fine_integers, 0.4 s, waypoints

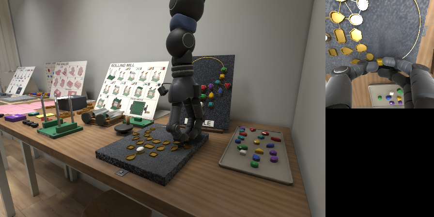R -28 -719 32, -9 -3 -99, 34 -94 0, 3, tips 0 -15 159, 15 15 160, -15 6 157. Base. Camera -388 -424 228, 84 -50 -23, -51 -86 -1
-2845,-71898,3162,30728,5408,-1555,286,0,-1475,15912,1517,1505,16018,-1517,618,15727,0,0,0

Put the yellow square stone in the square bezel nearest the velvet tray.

-2900,-71960,2988,30729,5408,-1554,1265,0,-2045,15901,1517,2059,16023,-1517,1179,15726,-3,1,0
